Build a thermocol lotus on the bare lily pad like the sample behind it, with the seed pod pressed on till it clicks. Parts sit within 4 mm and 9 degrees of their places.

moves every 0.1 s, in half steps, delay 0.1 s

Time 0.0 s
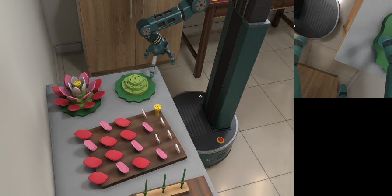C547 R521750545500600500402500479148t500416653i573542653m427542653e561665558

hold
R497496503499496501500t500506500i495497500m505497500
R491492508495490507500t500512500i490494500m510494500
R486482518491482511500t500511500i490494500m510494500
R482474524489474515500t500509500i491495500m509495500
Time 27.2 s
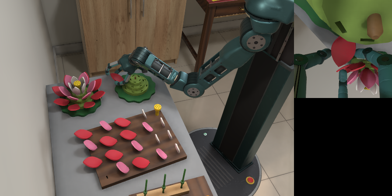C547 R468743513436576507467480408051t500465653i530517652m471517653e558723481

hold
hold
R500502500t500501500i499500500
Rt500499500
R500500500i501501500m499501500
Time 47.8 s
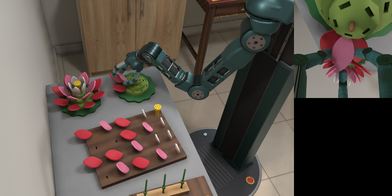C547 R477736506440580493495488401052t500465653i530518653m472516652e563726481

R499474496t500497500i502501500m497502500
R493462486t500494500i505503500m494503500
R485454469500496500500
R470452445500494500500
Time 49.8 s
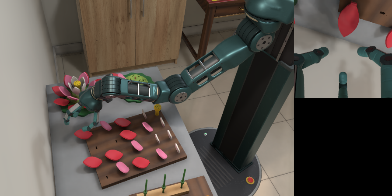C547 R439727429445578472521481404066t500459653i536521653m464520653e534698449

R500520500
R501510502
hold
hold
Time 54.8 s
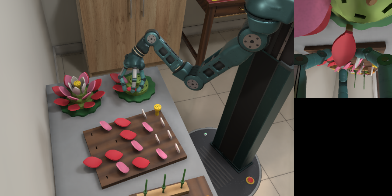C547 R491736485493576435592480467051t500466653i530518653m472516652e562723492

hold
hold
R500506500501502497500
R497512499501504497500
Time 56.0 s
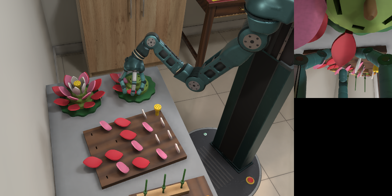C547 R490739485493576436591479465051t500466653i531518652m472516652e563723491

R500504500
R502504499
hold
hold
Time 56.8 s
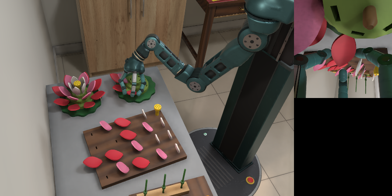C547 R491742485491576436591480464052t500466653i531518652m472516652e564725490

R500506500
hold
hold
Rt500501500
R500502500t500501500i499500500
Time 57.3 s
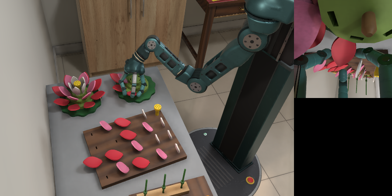C547 R491743485491576436591480464052t500465653i531518652m472516652e565725490

R500500500t500499500i501500500
R500494500i501501500m499501500
R500484500t500498500i502501500m498501500
R499474498t500497500i503502500m497502500
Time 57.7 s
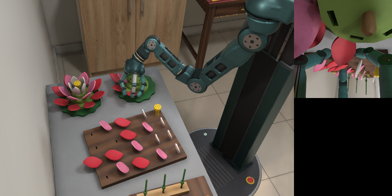C547 R491742485491576436591480464053t500464653i532518652m472516652e564724490

R498462494500504500500t500495500i504502500m494503500
R491454486501510502500t500497500
R477454459503524501500i501501500
R464458434506540500500t500500499i499500500
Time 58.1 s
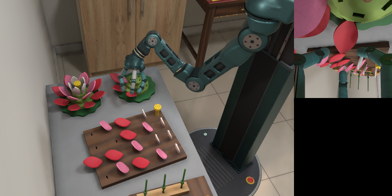C547 R489733483487577437589481458063t500460653i535520652m467519653e561723489

R454466417506552500500
R449472410506556500500
R447480409506558500500
R447486410508558499500
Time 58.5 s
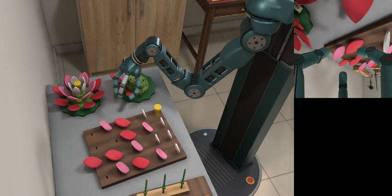C547 R478726465465580451566483427063t500460652i535520652m466520653e557722474

R450492418508554499500
R456496424507548502500
R462502435505542502500
R468506446504536501500
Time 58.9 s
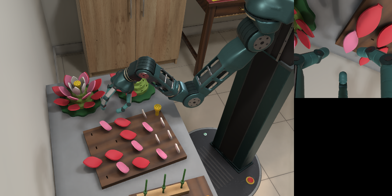C547 R467725447450582472533488406063t500460652i535520652m466520653e551717458

R475512458504528501500
R482516468503520501500
R490516482502512499500
R495514493500506500500
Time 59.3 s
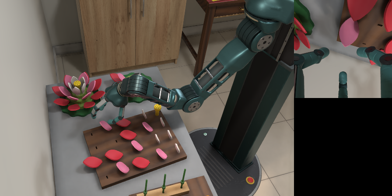C547 R462728439445582484514491401063t500460652i535520652m466520653e548713451

R499508498
R500504500500500500500
hold
hold
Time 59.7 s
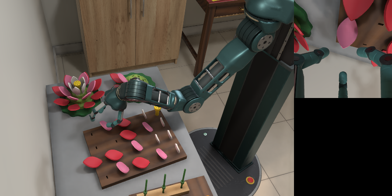C547 R462729439445582485512491401063t500460652i535520652m466520653e549714451

R501508502
R501518502
R501532502
R502542499
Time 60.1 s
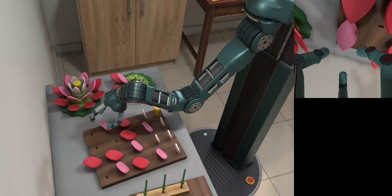C547 R462733439445582485513491401063t500460652i535520652m466520653e550715452

R502542499
R502536499500498500500
R503526501
R501516502
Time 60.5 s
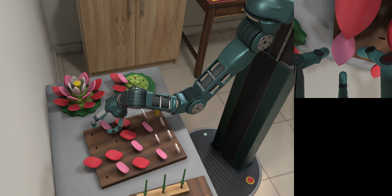C547 R462741439445582485513491401063t500460652i535520652m466520653e553717453

hold
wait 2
Rt500504500i496498500m504497500
R500500500
Rt500504500i496498500m504497500
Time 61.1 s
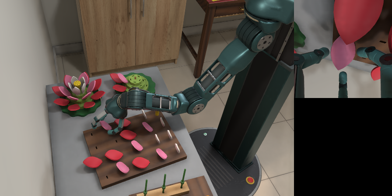C547 R462742439445582485513491401059t500462652i533519652m467519653e553718453

Rt500500501i499500500m501500500
Rt500503500i495497499m504498499
Rt500505499i493496498m506496498
R502500499
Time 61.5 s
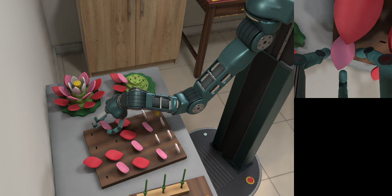C547 R462742439445582485513491401054t500463653i531518652m471517652e553718453

R505498502498500505500t500507498i492495498m506497498
R505496502496500508500
R503494501m502499500
R500490500
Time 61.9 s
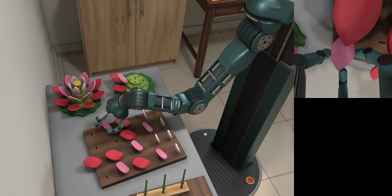C547 R463741439442580484514490401047t500465652i530517652m477513650e555719454

R500482500
R500472500
R500466500
R501458502
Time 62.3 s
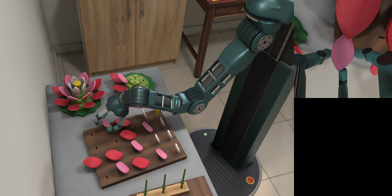C547 R463737439442580484514490401046t500466652i529517652m477513651e553718454

R502448506500498500500
R511444526500488500500
R526442555500476500500
R540448583500464500500t500504499i496497499
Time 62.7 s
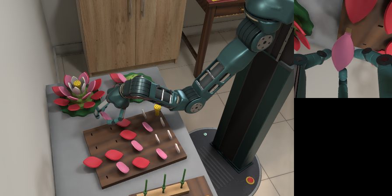C547 R465725443443580480520490403045t500466652i528516652m477513651e551717457

R547460602500454500500m499500500
R552474611502450499500t500503499i497498499m499501500
R553484613502450499500i498498499m498501500
R552496611499450498500t500502500m498501501
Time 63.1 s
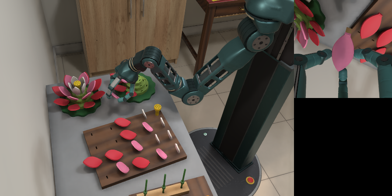C547 R476717465453580463551490415045t500467652i528516652m477513651e554721475

R550506605499450498500i497497499m499500500
R546516594500456500500t500504500i495496499m502499500
R538528578500464500500t500504499i495496499
R528538556500474500500t500505499i495496499
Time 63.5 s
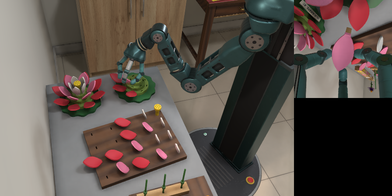C547 R487720487469580449577490437045t500467652i528516652m476514651e559722491

R515544531500484500500t500504499i497497499m500500501
R507540513t500503499i498498499m498501500
R501530504t500502500i498498500m498501501
R500516500i499498500m498501501
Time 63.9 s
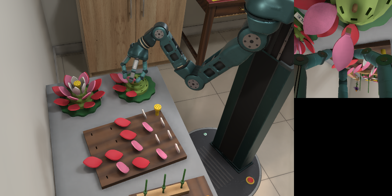C547 R490728493475580446583490446045t500467652i528516652m477513651e563724492

R500506500t500501500i499498500m498501501
hold
hold
R500506500500498500500i499499499m499501500
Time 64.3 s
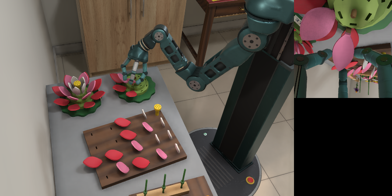C547 R490730493475580446583490446047t500467653i529517653m475515652e564724492

R501510502497498499500
R501510502
R498510501
R500510500
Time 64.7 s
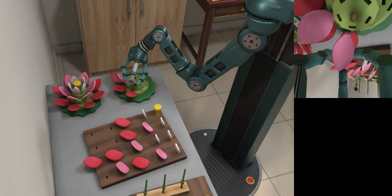C547 R490732493476580445584488446048t500467653i529517652m474515652e565724492

R500508500
R500506500t500501500
R501506502i498499500
hold
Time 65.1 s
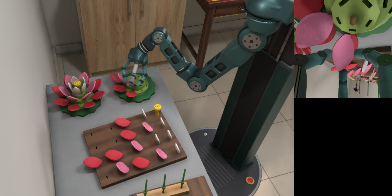C547 R490733493476580445584489446048t500467653i530517652m474515652e565725491

hold
hold
R499506498501500502500
R501510497503500501500
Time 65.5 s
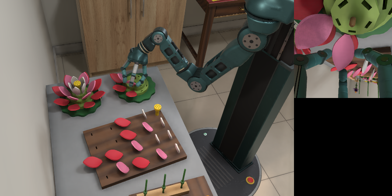C547 R490734494475580445584489446049t500466653i530517653m474515652e566725491

R501510497
R500508500
hold
hold
